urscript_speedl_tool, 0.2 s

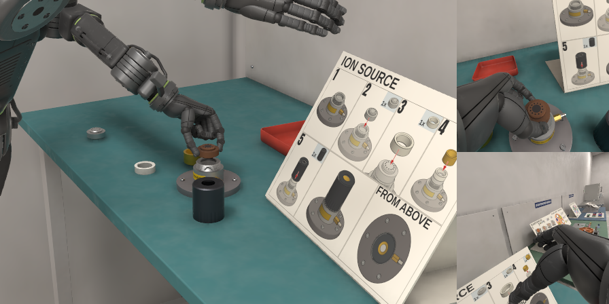R 107 188 968, 67 58 45, 68 -24 -70, 81, tips 13 -10 103, 18 89 104, 3 90 105, -11 90 102, -24 88 86. L -38 499 1288, 28 83 -48, -86 0 -51, 23, tips 12 -13 104, 13 -62 105, 5 -36 56, -8 -33 51, -18 -33 45. Base. Camera 575, 0 37 93, 100 0 0

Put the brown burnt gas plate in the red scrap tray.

speedl(in_tool([0.000, 0.000, 0.000, 0.00, 0.00, 0.00]), a=5) # right
rq_move(0) # right
set_thumb([0.000, 0.000, 0.000]) # right
set_index([0.000, 0.000, 0.000]) # right
set_middle([0.000, 0.000, 0.000]) # right
set_ring([0.000, 0.000, 0.000]) # right
set_little([0.000, 0.000, 0.000]) # right
speedl(in_tool([0.002, 0.000, -0.003, 0.00, 0.00, 0.00]), a=5) # left
rq_move(227) # left
set_thumb([0.000, 0.000, 0.000]) # left
set_index([0.000, 0.000, 0.000]) # left
set_middle([0.000, 0.000, 0.000]) # left
set_ring([0.000, 0.000, -0.005]) # left
set_little([-0.001, -0.005, -0.005]) # left
set_base([0.000, 0.000, 0.00])
